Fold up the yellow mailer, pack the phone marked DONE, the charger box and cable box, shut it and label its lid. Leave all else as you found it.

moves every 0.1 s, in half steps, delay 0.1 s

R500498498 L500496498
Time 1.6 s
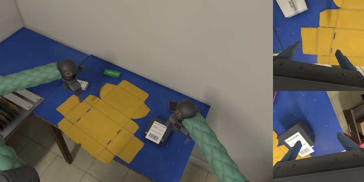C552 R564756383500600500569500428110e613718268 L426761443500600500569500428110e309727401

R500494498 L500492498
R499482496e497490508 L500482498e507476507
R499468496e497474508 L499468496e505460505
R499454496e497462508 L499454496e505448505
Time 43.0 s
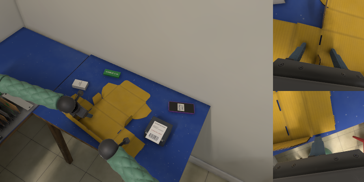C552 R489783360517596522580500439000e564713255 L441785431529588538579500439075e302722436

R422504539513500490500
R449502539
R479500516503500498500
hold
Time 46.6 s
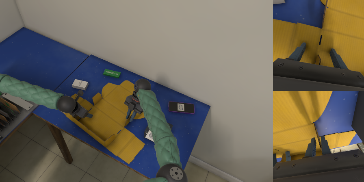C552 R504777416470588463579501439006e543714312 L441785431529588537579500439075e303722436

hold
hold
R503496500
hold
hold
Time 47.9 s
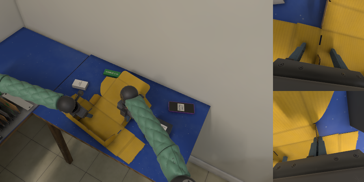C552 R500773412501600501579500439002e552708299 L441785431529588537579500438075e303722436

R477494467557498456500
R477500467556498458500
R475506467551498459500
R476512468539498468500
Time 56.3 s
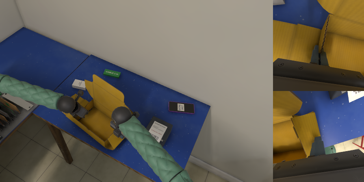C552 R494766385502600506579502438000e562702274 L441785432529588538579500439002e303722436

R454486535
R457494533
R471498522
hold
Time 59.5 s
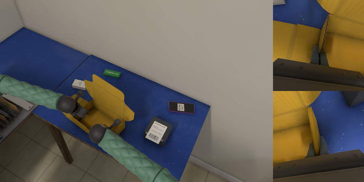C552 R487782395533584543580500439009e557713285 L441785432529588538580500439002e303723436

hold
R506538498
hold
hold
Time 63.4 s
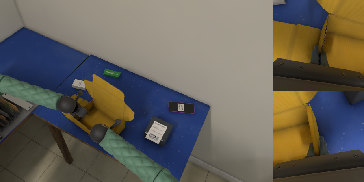C552 R487784395531586542580501439009e557713285 L441785432529588539580500440002e303722436

R508540497
hold
hold
L502498499500500500500
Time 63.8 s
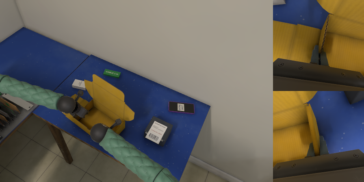C552 R487784395530586541580501439009e557713285 L441785432529588538580500440002e303722436

hold
hold
hold
hold
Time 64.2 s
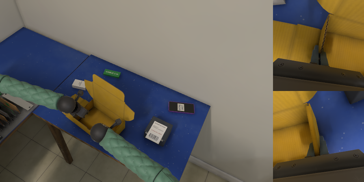C552 R487784395531586541579500439009e557712285 L441785432529588538580500440002e303723436

L500498497
hold
hold
L500498497500500500522
hold
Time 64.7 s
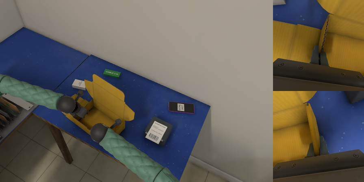C552 R487784395530586540579500439009e557712285 L441785432529588539580500440002e303723436

hold
hold
L502498499
R507534500 L500476497495500504500
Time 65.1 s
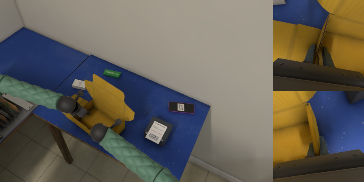C552 R487784395530586540579501439009e557712285 L441785432529588538580500440024e303723436

R507530500 L498442497489502508500
R507526500 L495414496487502512500
R507522500 L493404498487502512476e509450516
R507520500 L474424509482500513500e494454509
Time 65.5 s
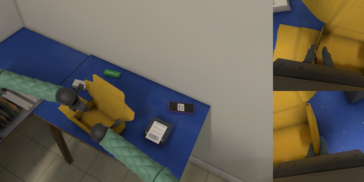C552 R487784395530586540579500439009e557712285 L440772431524592531579500439024e304717437

L446458528478500517500e467468500
L420490543476500518500e448476491
L413512551476500518500e446484488
L412526556479502519500
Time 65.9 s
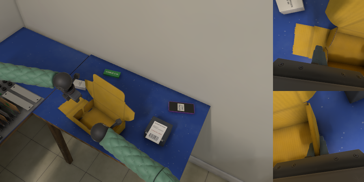C552 R487784395530587540579500439009e557712285 L428765438513598516579500439000e297709437

L416536559484506515500
L422544556487508512500
L425546557487510512500
L444536542492508509500
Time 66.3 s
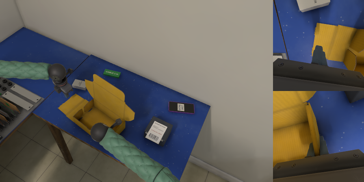C552 R487784395530587539579500439009e557712285 L410774451503600503576500435000e285708434

L473516521
L497502502498500501500
hold
hold
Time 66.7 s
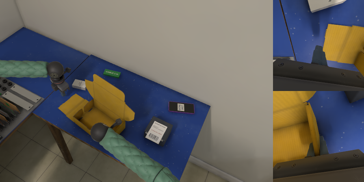C552 R487784395530587539579500439009e557712284 L405777455500600500574500433000e281708432

hold
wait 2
R506518501 L502498496e511500504
Le511500504
L503496498
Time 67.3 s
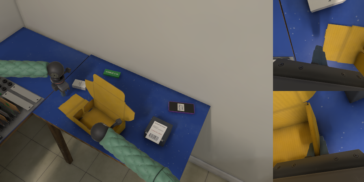C552 R487784395530587539579500439009e557712285 L405777455500600500574500433000e282708432

hold
hold
L503532498
L505560496
L505556496
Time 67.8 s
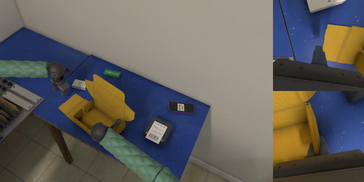C552 R487784395530587539579500439009e557712285 L405779455500600500574500433000e282709432

L505528496
L510510490
L515502484503500498500
L515500484511500492500e504498502
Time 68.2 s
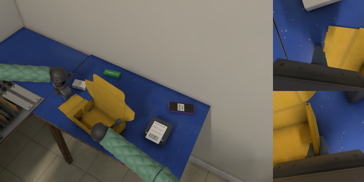C552 R487784395530587539579500439009e557712285 L406787455500600500575500433000e284712432

L510496490521500484500e482498493
L510492490524500479500
L509490488523500477500
L510486487523496477500
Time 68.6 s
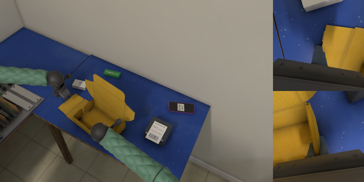C552 R487784395530587539579500439009e557712285 L407787454508599513575503434000e280711431

L512484486519492478500
L512482486509490483500
L510480487500490490500
L510476487498494494500
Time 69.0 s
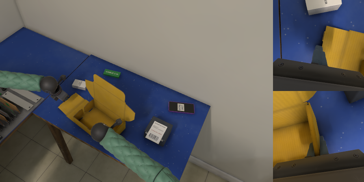C552 R488784394530587539579500439009e557712284 L408784453519594528580502440000e274712428

L512474489
L513474488
L515472486
L516474485
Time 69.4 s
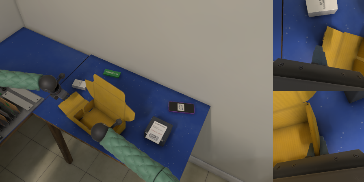C552 R488784394530587539579500439009e557712284 L409780452520594528581500442000e274711428

L519476483496502498500
L523482480485508496500e517494509
L526486478472514496500
L529492475467512493500
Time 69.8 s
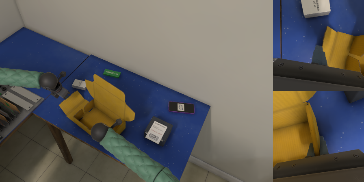C552 R488784394530587539579500439009e557712284 L412775450521595523580497440000e276709429

L531496474464508492500
L528502474463506491500
L526510478463506491500
L519522483464504492500
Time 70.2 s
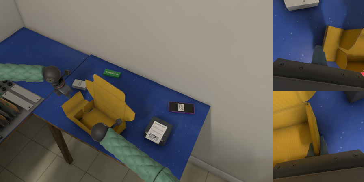C552 R488784394530587538579500439009e557712285 L418774445527596497575477438000e278711430

L516526485467502493500
L515530486478500494500
L512526489492500499500
L509508488505500506500
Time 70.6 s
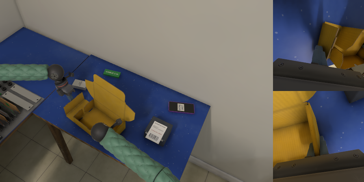C552 R487784394530587538579500439009e557712285 L421779443532592476572460444000e281715430

L508486491511500512500
L510470490516500518500e540480520
L513460488521500521500
L519454483527500522500
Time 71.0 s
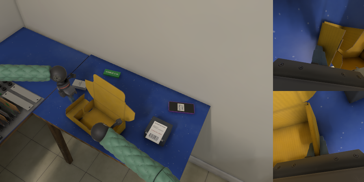C552 R487784394530587539579500439009e557712284 L423778441525595481575469442000e285714432

L523454480529500521500
L529452475526498521500
L534456472522498519500
L541464469514500512500
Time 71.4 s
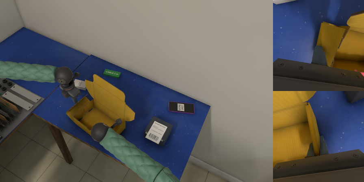C552 R487784394530587539579500439009e557712285 L427769438510600499579492439000e296709437

L543474465506500505500
L547486462e557500512
L545494463
L529498475
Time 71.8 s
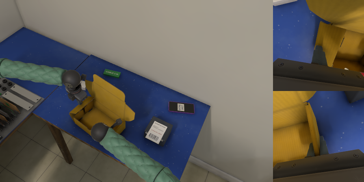C552 R487784394530587539579500439009e557712285 L436764431504600506579500439000e309707440

hold
hold
hold
L489502506500500500540
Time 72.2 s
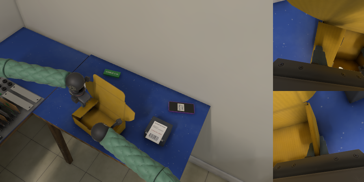C552 R487784394530587539579500439009e557712285 L440764428504600506579500439000e313707441

L481508512500498500540
L486516508500498500540
L499522498500500500540
L507528492500500500532
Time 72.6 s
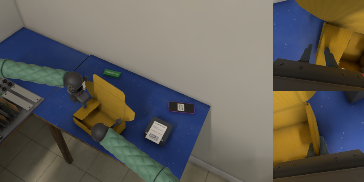C552 R487784394530587539579500439009e557712285 L438766430504600505580500439046e310708440

L512532489502500499493
L519530488511502494500
L523528487520502487465
L521526491524500482500
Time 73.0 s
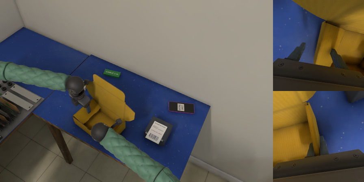C552 R487784394530587539579500439009e557712285 L440772429506600508579500439069e312711440

L513522498525498481480e492516496
L505522506527500479500e485514494
L503522508529502478490
L500524513529500478490
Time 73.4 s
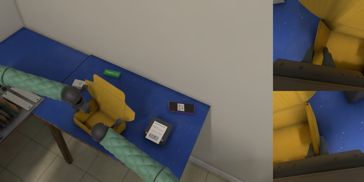C552 R488784394530587538579500439009e557712285 L443776428519595526580500439029e309714439

L498526511524500479490
L497526510515500486490
L496524505506500495493
L498522504
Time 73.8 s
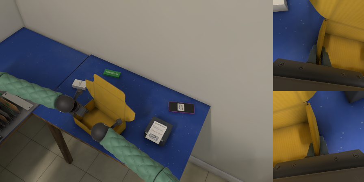C552 R488784394530587538579500439009e557712285 L442780431532585541579500439012e303718437

L500526500501500502496
L500528500
L500534500
L498540501498500501504
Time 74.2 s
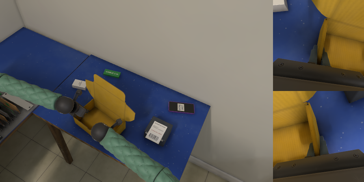C552 R488784394530587538579500438009e557712285 L442781431533584543579500439008e303719436

L498544501
L498548501e509514498
L498544501
L498544501
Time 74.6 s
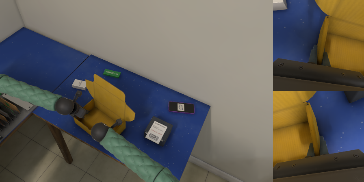C552 R488784394530587538579500438009e557712285 L442783431533584543579500439009e303720436

L500544503
hold
L501538504
hold
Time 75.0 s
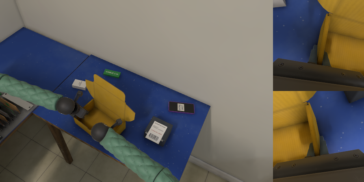C552 R488784394530587538579500439009e557712285 L442784431531586541579500439009e303720436

hold
hold
L500500500500500500500
hold
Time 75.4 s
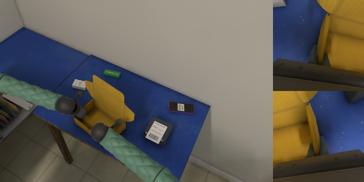C552 R488784394530587538579500439009e557712285 L442784431531586540579500439009e303720436

hold
hold
hold
L500496497500500500500
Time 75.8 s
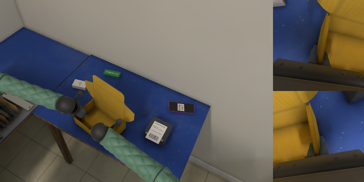C552 R488784394530587538579500438009e557712285 L442784431530587540579500439009e303720436

hold
L500496497
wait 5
R502518503508500494517 L500498497500500500517
hold
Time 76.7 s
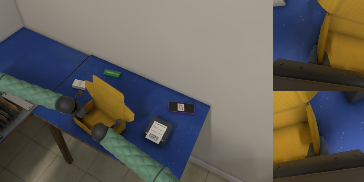C552 R488784394530587539579500439009e557712285 L441784431530587539579500439009e303719436

L502498499
hold
hold
hold
